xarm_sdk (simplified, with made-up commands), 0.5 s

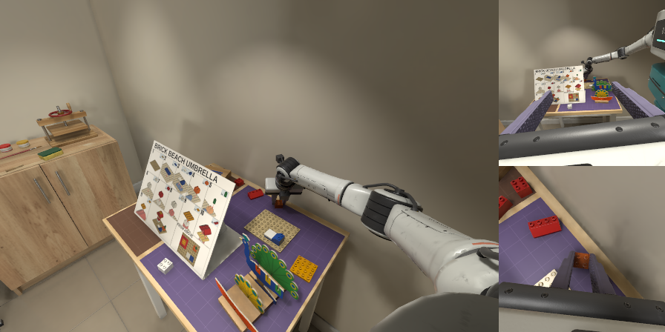R 613 -557 23, 37 -26 -89, -59 -81 0, 30. L 378 272 377, 28 -95 -16, -96 -29 4, 128. Base. Head -37 32. Camera 142 -54 619, 68 -51 -53, -60 -80 0
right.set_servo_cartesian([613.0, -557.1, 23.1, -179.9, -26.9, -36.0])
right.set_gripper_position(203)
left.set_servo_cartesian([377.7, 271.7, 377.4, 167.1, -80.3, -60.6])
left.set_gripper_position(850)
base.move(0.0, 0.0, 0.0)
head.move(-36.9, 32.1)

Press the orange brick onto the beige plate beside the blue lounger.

right.set_servo_cartesian([606.8, -553.6, 51.4, -179.9, -27.0, -39.2])
right.set_gripper_position(0)
